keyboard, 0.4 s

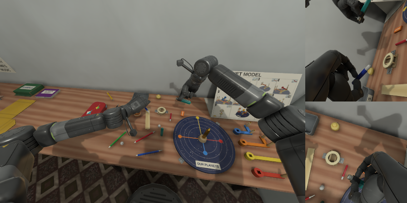R 142 400 410, -42 82 -39, 25 52 81, 4, tips 18 33 107, 18 59 109, 7 45 63, -10 43 56, -21 42 51. L -57 447 417, 11 75 66, -78 48 -41, 0, tips 18 -35 106, 19 -55 108, 7 -44 64, -10 -42 57, -22 -42 52. Head 9 38. Camera 553, -1 70 71, 100 2 0

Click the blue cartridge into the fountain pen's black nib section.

R> x4 L> d40 r27 w21 i6 q12 l10 thumb -1 0 0 index 0 -1 0 ring 0 -1 -1
